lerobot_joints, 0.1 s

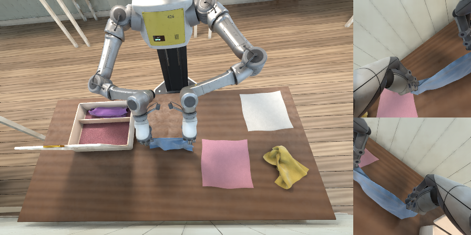R joints 54 34 -50 104 32 -90 64, 705 -101 142, -1 1 -100, 100 -1 -1, 0, tips 17 43 135, 27 52 135, 7 53 136, -12 51 132. L joints 74 45 -79 106 44 -74 84, 705 94 143, 0 0 -100, -100 0 0, 0, tips 18 -45 135, 27 -54 136, 6 -55 136, -11 -51 132. Torso joints 707. Base. Camera 1006 108 999, -44 -7 -89, 1 100 -9
{"right_j1.pos": 54.4, "right_j2.pos": 33.7, "right_j3.pos": -49.7, "right_j4.pos": 103.6, "right_j5.pos": 31.8, "right_j6.pos": -90.1, "right_j7.pos": 64.2, "right_grip.pos": 0, "right_thumb_x.pos": 17.2, "right_thumb_y.pos": 42.5, "right_thumb_z.pos": 134.8, "right_index_x.pos": 27.1, "right_index_y.pos": 52.5, "right_index_z.pos": 135.2, "right_middle_x.pos": 7.3, "right_middle_y.pos": 53.5, "right_middle_z.pos": 136.2, "right_ring_x.pos": -11.6, "right_ring_y.pos": 50.9, "right_ring_z.pos": 131.7, "left_j1.pos": 73.8, "left_j2.pos": 45.5, "left_j3.pos": -78.6, "left_j4.pos": 105.9, "left_j5.pos": 44.1, "left_j6.pos": -73.6, "left_j7.pos": 83.6, "left_grip.pos": 0, "left_thumb_x.pos": 17.6, "left_thumb_y.pos": -45.2, "left_thumb_z.pos": 135.0, "left_index_x.pos": 27.2, "left_index_y.pos": -54.2, "left_index_z.pos": 135.7, "left_middle_x.pos": 6.3, "left_middle_y.pos": -54.5, "left_middle_z.pos": 135.6, "left_ring_x.pos": -11.3, "left_ring_y.pos": -51.2, "left_ring_z.pos": 131.7, "t1.pos": 706.6, "forward.pos": 0.0, "left.pos": 0.0, "turn_left.pos": 0.0}

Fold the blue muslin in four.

{"right_j1.pos": 52.7, "right_j2.pos": 34.6, "right_j3.pos": -50.8, "right_j4.pos": 107.0, "right_j5.pos": 31.0, "right_j6.pos": -90.9, "right_j7.pos": 66.2, "right_grip.pos": 0, "right_thumb_x.pos": 20.1, "right_thumb_y.pos": 65.9, "right_thumb_z.pos": 125.8, "right_index_x.pos": 22.0, "right_index_y.pos": 39.9, "right_index_z.pos": 129.7, "right_middle_x.pos": 6.0, "right_middle_y.pos": 44.7, "right_middle_z.pos": 131.6, "right_ring_x.pos": -11.6, "right_ring_y.pos": 51.8, "right_ring_z.pos": 131.7, "left_j1.pos": 72.9, "left_j2.pos": 46.3, "left_j3.pos": -79.7, "left_j4.pos": 109.2, "left_j5.pos": 42.5, "left_j6.pos": -74.6, "left_j7.pos": 86.1, "left_grip.pos": 0, "left_thumb_x.pos": 20.0, "left_thumb_y.pos": -68.5, "left_thumb_z.pos": 125.1, "left_index_x.pos": 21.6, "left_index_y.pos": -40.0, "left_index_z.pos": 130.0, "left_middle_x.pos": 5.8, "left_middle_y.pos": -47.8, "left_middle_z.pos": 132.1, "left_ring_x.pos": -11.3, "left_ring_y.pos": -52.0, "left_ring_z.pos": 131.7, "t1.pos": 708.1, "forward.pos": 0.1, "left.pos": 0.1, "turn_left.pos": 0.0}
